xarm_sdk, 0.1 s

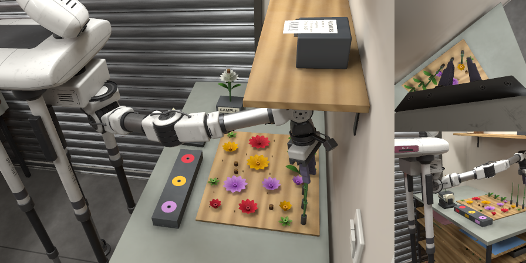R 948 -150 221, 19 -7 -98, -37 -93 0, 30. Base. Camera 910 -976 997, -26 76 -60, 96 25 -10
arm.set_servo_cartesian([948.0, -149.9, 221.3, 180.0, -11.5, -21.6])
arm.set_gripper_position(234)
base.move(0.0, 0.0, 0.0)

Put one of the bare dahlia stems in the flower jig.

arm.set_servo_cartesian([947.3, -153.0, 199.3, 180.0, -11.5, -21.1])
base.move(-0.2, -0.1, 0.0)
